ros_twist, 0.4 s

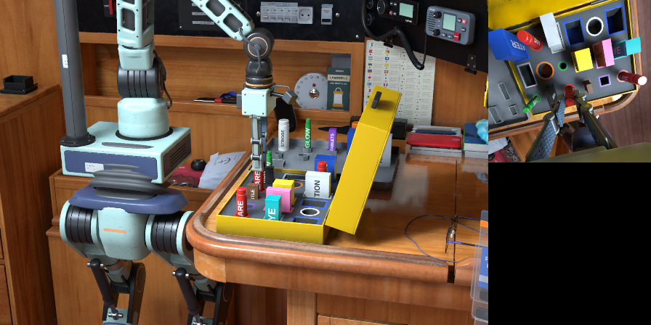R -67 -335 117, 0 0 -100, -100 -1 0, 22. Base. Camera -1704 -760 720, 91 26 -34, 27 -96 -1

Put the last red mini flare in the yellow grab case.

twist: {linear: {x: -0.002, y: -0.001, z: -0.038}, angular: {x: 0.00, y: 0.00, z: 0.00}}
gripper: {position: 0.016}
cmd_vel: {linear: {x: 0.000, y: 0.000}, angular: {z: 0.000}}
